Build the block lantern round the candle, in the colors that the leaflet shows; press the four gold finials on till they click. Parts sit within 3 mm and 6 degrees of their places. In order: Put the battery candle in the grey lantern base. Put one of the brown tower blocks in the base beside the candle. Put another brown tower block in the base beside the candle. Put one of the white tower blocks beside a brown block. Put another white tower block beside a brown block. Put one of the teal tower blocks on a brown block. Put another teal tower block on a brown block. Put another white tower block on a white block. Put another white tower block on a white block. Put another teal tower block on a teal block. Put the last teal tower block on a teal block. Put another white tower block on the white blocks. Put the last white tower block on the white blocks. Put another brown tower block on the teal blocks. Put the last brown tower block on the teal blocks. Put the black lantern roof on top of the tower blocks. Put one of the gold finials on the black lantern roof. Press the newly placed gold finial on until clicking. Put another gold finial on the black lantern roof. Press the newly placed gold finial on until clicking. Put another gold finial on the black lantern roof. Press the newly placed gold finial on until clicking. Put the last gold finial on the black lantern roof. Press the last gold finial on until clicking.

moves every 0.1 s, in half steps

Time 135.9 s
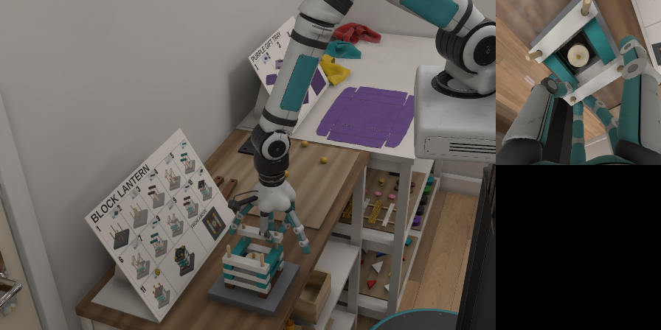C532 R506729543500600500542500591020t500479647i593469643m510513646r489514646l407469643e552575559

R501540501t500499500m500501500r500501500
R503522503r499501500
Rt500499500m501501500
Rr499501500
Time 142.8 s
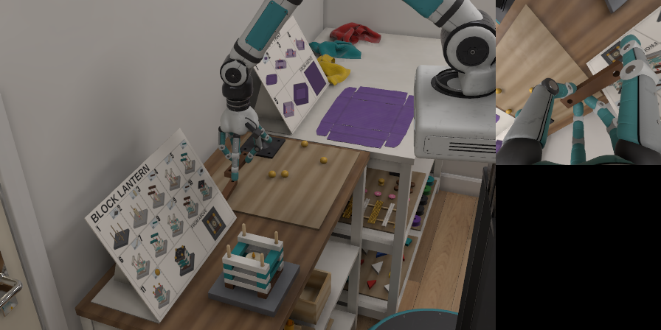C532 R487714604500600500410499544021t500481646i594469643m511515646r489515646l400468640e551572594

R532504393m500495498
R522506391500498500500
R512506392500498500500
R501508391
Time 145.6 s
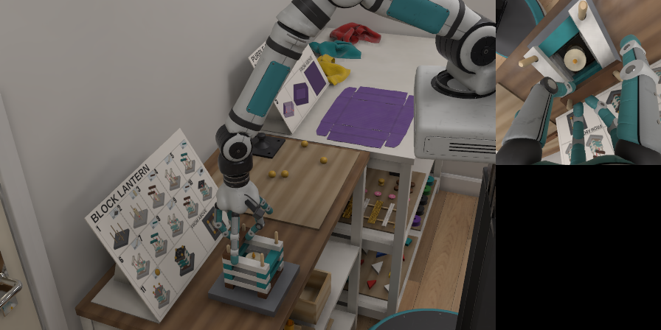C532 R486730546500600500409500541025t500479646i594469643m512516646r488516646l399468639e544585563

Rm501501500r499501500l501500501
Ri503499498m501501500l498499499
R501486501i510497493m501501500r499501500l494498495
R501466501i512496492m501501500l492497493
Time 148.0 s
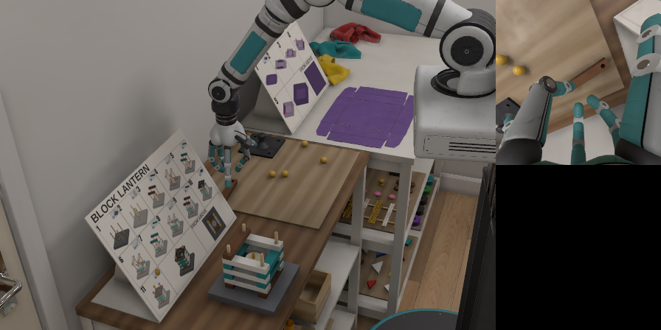C532 R476741638500600499405500531030t500477647i612463629m513518646r487519646l387464629e540602614

R500534521
hold
R501500499
R501498499
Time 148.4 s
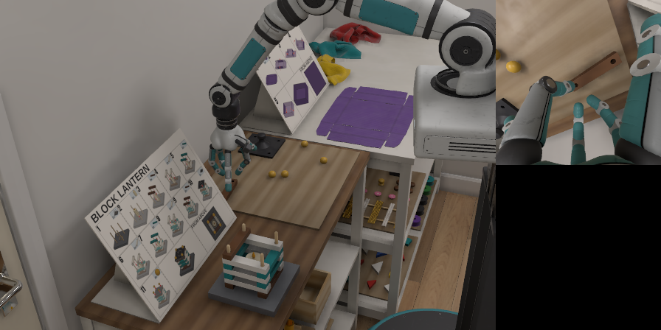C532 R476746641500600500405500531030t500477647i612463629m513518646r487519646l387464629e539607615

hold
R503510500
R501528499
R501542499t500504500m498498500r501498500
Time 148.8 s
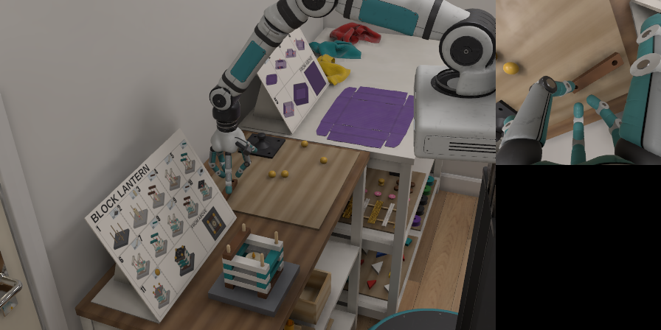C532 R476749641500600500405500531030t500477647i612463629m513518646r487519646l387464629e538609616

R501544499t500505500m497496500r502496500
R503532500500498500500t500505500
R503514500t500505500m497496500r502496500
R501502501500500500500t500502498m499499499r500499499
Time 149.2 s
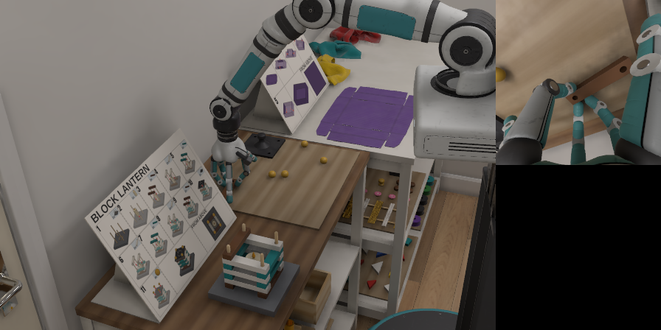C532 R476756641500600500405500531023t500481648i612463629m511516647r488516647l387464629e537615616

Rt500506496i497501503m498496497r502497498l503501503
Rt500507496i494502505l506502505
R503486500
R503464500i494502505l506502505
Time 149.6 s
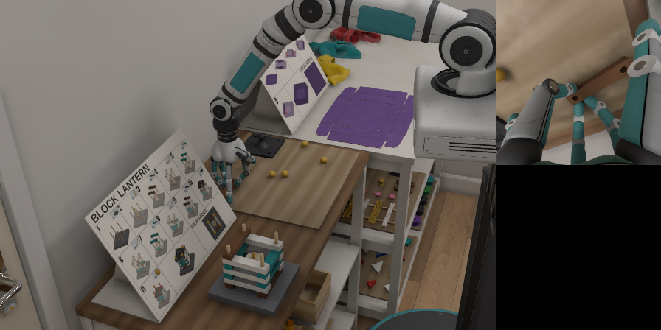C532 R476755641500600500405500531022t500482646i608465634m511516646r489516646l392465634e537615616

R501436499i494502505m499495498r501496498l506502505
R503410497i494502505l506502505
R506394486i494502504l506502504
R511394468500502500500
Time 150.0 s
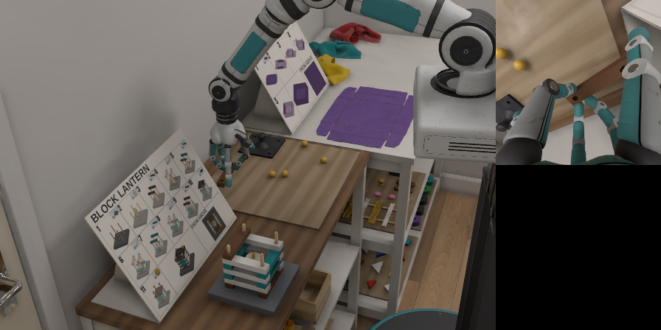C532 R476738640500600500405500531022t500482647i601467639m511516646r489516646l398467639e540600614

R518410446
R525430423499502499500i496501502l504501502
R530450408499504499500i495501503l505501503
R532468401
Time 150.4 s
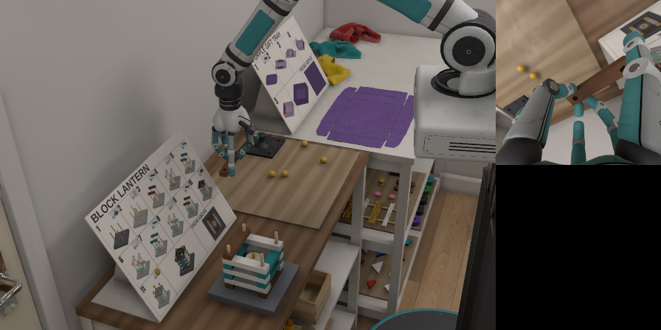C532 R481723624500600500406500533022t500482647i597468641m511516646r489516646l403469641e546583605

R533478397500502500500i497501502r500496499l504501502
R535482396500504500500
R535484396
R535486396499502499500
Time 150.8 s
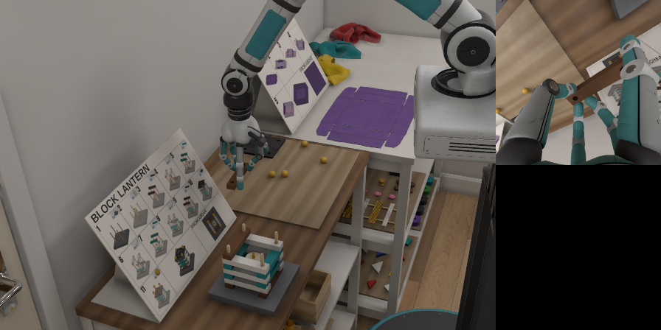C532 R487719602500600501406499535022t500482647i594469643m511516646r489516646l407470643e549575593

R534488394499502499500
R535490396499504499500
R535492396
R533494397499504501500
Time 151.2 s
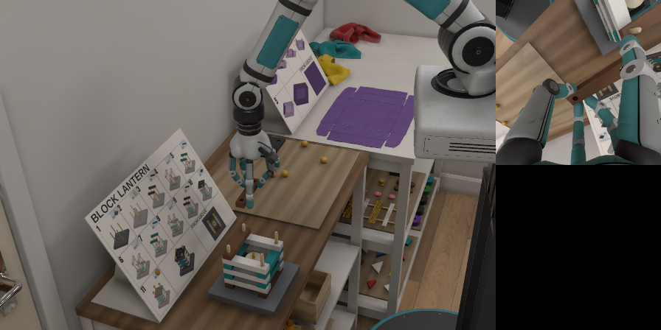C532 R494717579500600501407500537022t500482647i594469643m511516646r489516646l407470643e552570581

R533498397
R535502396497502500500
R535504396497502500500
R535506398499504499500
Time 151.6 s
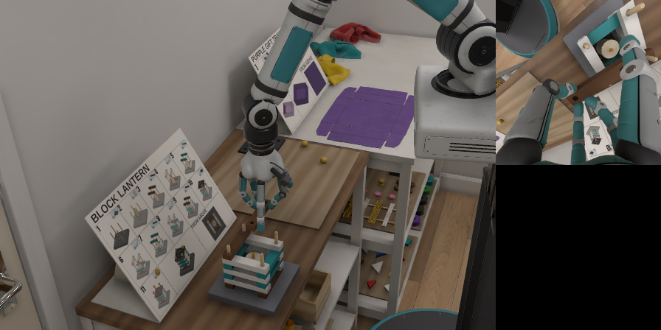C532 R501717556500600500408500539022t500482647i594469643m511516646r489516646l407470643e555569568

R530506411
R525506432
R516502458499500501500
R508500482
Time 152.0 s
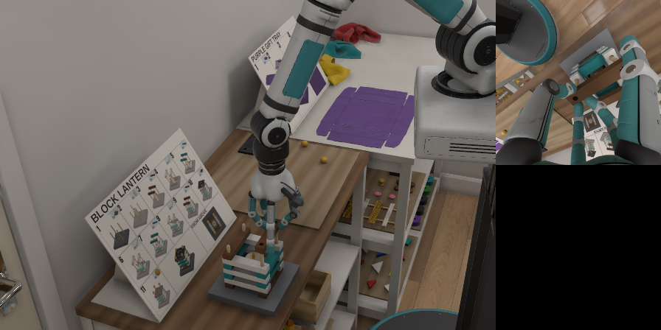C532 R506719541500600501409500541022t500482647i594469643m511516646r489516646l407470643e557570560

R503498497
Rm500495498r500495498
hold
R501502501
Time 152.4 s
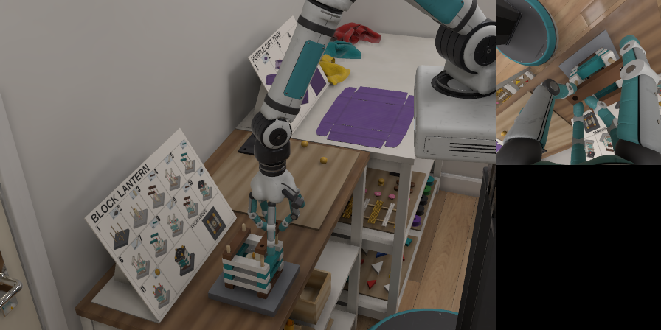C532 R506719540500600500409500541022t500482647i594469643m511516646r489516646l407470643e557570559

R503510500
R504516502
R504516502
R503520503
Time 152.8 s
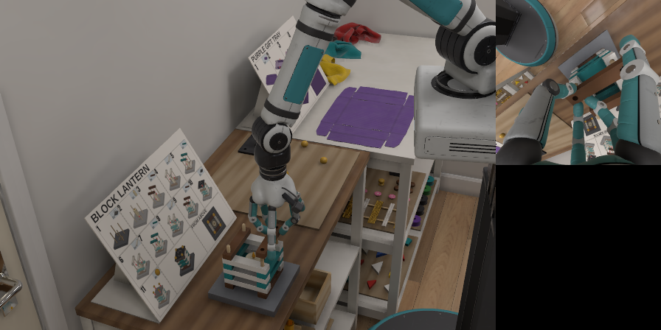C532 R506722540500600500409500541022t500482647i594469643m511516646r489516646l407470643e555572559

R501526501
R501530501t500503498m500497499r500498499
R501528501t500501500m500499500r501500500
R504518502t500499500m500501500r500501500
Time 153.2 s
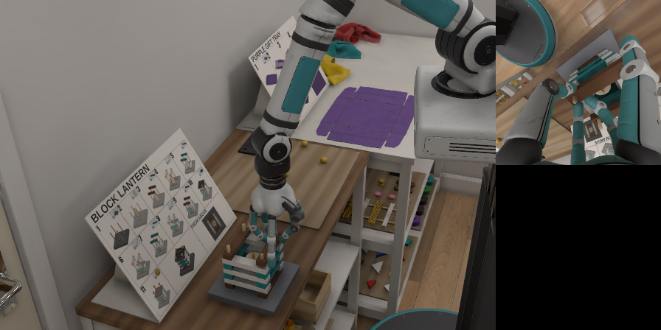C532 R506729540500600500409500541022t500481647i594469643m511516646r489516646l407470643e552576558

R504506502m501501500r499501500
Rt500499500m501501500
Rm502501500r498501500
Rt500498500m502501500r498502500
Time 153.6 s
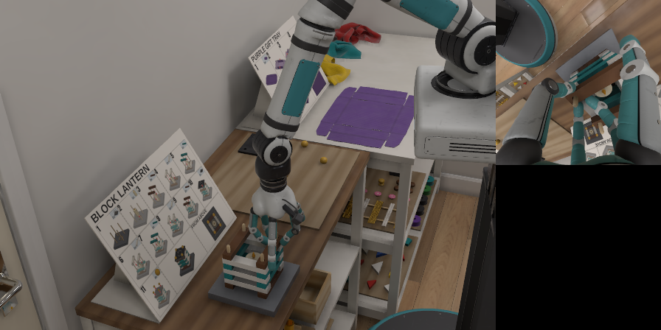C532 R506730540500600500409500541026t500480647i594469643m512517646r488517646l407470643e551577557

Rr499501500
R501486501t500498499i505498497l494498497
R501464501i512496492l489496493
R501442516t500497499i513496491m502503500r498502500l485495490
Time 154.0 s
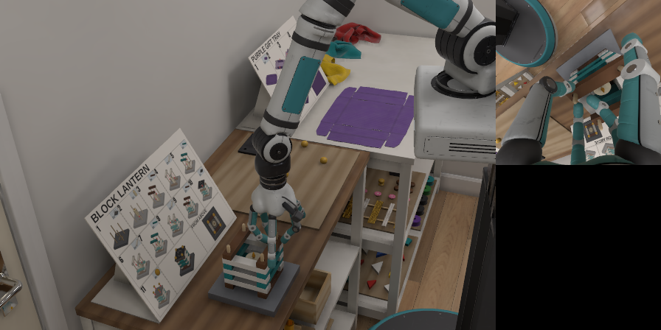C532 R506726540500600500409500541029t500478646i598468641m513518646r487518646l402468641e553574558

R502430541t500495500i512496491m502504500r497503500l488496491
R499442571500504500500i509497493l491497492
R497472598500506500500i506498495r499502501l494499495
R496498612500508500500m501501500l496499497
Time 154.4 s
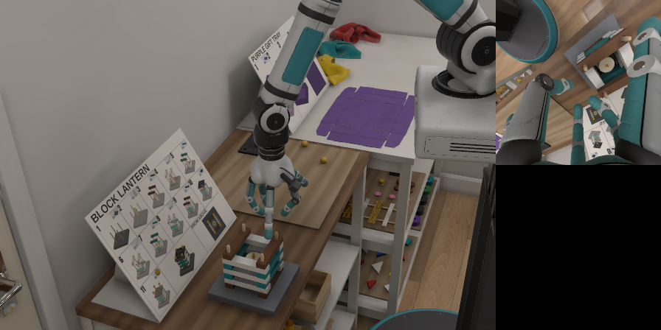C532 R506716554499600500410500543037t500473646i611464631m515521646r484521646l390464631e558566567

R497508613501510499500i502500498
R497508613501510499500
R497510613500510500500
R497512613501510501500
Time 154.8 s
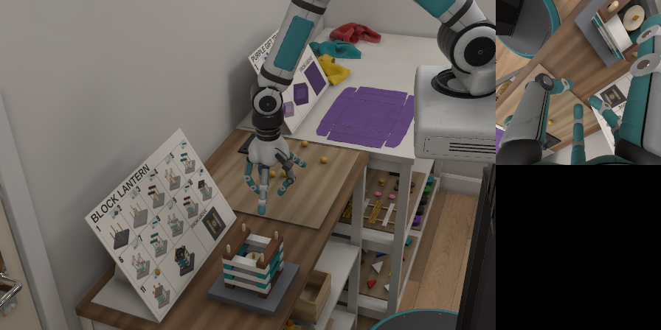C532 R504718578500600499413501549038t500473646i613464629m516522646r484521647l387463629e555567580

R497514613501510501500
R497514613501510501500
R496516614500510500500
R497518613501510499500
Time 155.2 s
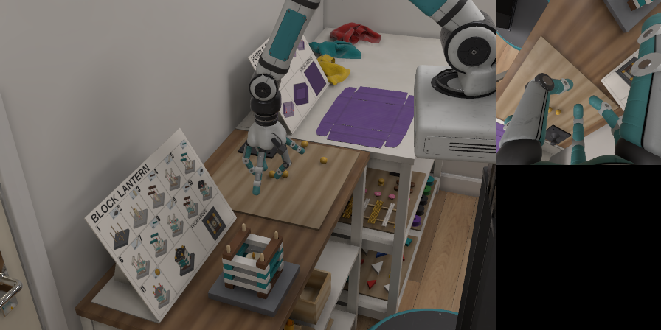C532 R503721602500600499417500555038t500473646i613464629m516522646r484521647l387463629e553570594

R496518612503510500500
R496518612501510501500
R496518612500510500500
R496518612501510499500
